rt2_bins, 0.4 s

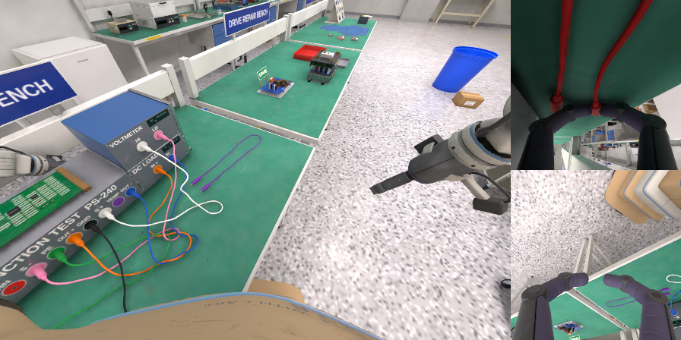R 338 -246 1042, 26 14 -96, -48 88 0, 19, tips 0 -18 130, 0 17 130. L 459 670 851, 61 -4 -79, 5 100 -1, 8, tips 0 12 128, 0 -12 130. Base. Camera 98 9 1349, 64 6 -77, 10 -99 0

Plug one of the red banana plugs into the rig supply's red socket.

0 128 128 128 128 128 128 217 128 128 128 128 128 128 128 128 130 128 128 128 255 128 129 129 128 126 129 128 128 128
